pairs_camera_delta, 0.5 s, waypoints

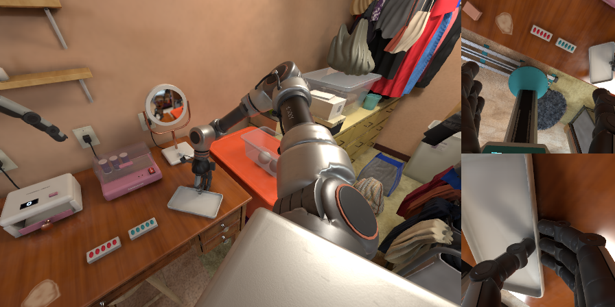R -124 149 753, -7 93 37, 25 -34 91, 3, tips 0 -12 146, 23 8 146, 0 9 146, -23 9 146. L -381 1 300, 0 80 60, 54 -51 67, 126, tips 0 76 145, 23 -74 147, 0 -74 147, -23 -74 147. Base. Camera 595, 0 -80 -61

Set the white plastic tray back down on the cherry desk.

R: position x=+0 y=-28 z=-21 rotation rx=+0.1 ry=+0.0 rz=+0.2 grip=+20 thumb thumb_x=+0 thumb_y=-10 thumb_z=-1 index index_x=+0 index_y=+12 index_z=+0 middle middle_x=+0 middle_y=+10 middle_z=+0 ring ring_x=+0 ring_y=+11 ring_z=+0 | base forward=+0 left=+0 turn_left=+0.0
